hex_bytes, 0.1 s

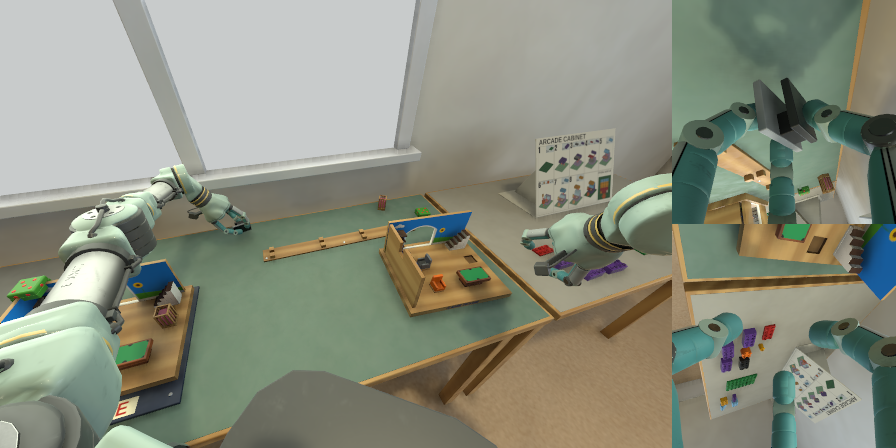R 437 360 356, 22 81 55, -3 -56 83, 49, tips 0 -41 146, 25 15 147, -24 14 147. L -326 528 645, 43 86 25, -50 0 86, 23, tips 0 23 148, 15 -9 150, -14 -11 149. Base. Camera 589, 0 63 78, 100 0 0

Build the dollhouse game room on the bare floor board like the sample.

800800800800800800A7B800800800800800800800800800800800800800800800F06800800800800800800800800800800800800
